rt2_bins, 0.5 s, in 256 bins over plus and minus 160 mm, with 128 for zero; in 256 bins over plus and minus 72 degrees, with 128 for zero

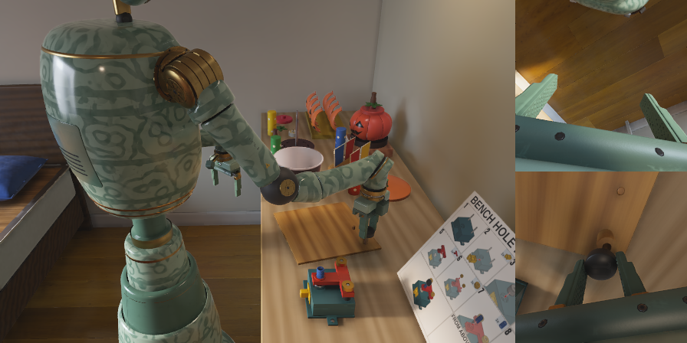R 412 -499 65, 0 0 -100, 100 -7 0, 39. L 346 40 31, 0 0 -100, 0 100 0, 110. Base. Camera -468 -922 773, 63 62 -48, 69 -72 -3

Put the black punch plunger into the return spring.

0 128 128 152 128 128 128 170 128 128 128 128 128 128 0 128 128 128
